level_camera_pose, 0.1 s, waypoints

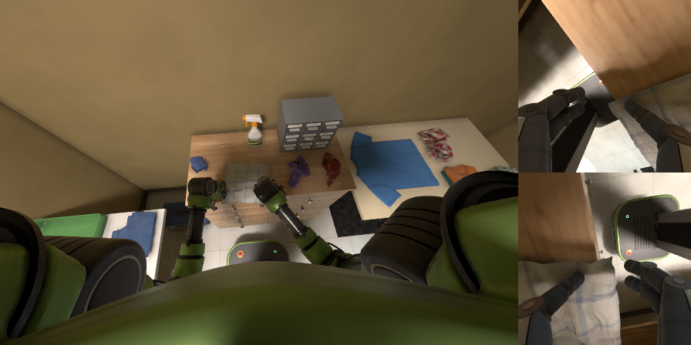R 24 835 286, 0 100 -8, 3 -8 -100, 51, tips 0 -35 145, 12 33 146, -12 33 146. L -199 829 263, -12 98 -17, 59 21 78, 50, tips 0 34 146, 12 -33 147, -12 -33 147. Base. Camera 1015, 0 89 46, 100 0 0
R506709322500600492503492400051t500500500i500500500m500500500 L450707316488598483559521578050t500500500i500500500m500500500 B500500500

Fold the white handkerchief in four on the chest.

R506709322500600493503493400054t500497501i500500501m500499500 L451708316488598483558521578051m500501500
